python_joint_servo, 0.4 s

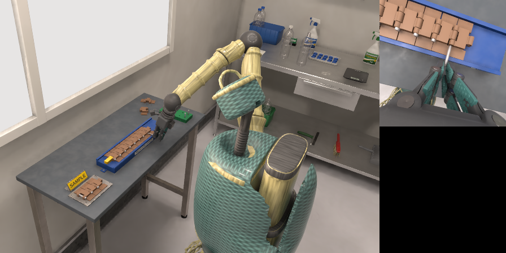R joints 158 38 33 139 104 50 75, 535 -165 50, 30 1 -95, 2 -100 -1, 8. Torso joints 473. Base. Camera -268 1087 1100, 38 -75 -55, -86 -50 9
arm.servo_j([2.750, 0.659, 0.583, 2.426, 1.823, 0.866, 1.318])
arm.gripper.move(0.008)
torso.move(0.473)
base.move(0.000, 0.000, 0.000)

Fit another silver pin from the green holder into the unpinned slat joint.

arm.servo_j([2.741, 0.656, 0.584, 2.414, 1.824, 0.865, 1.310])
arm.gripper.move(0.000)
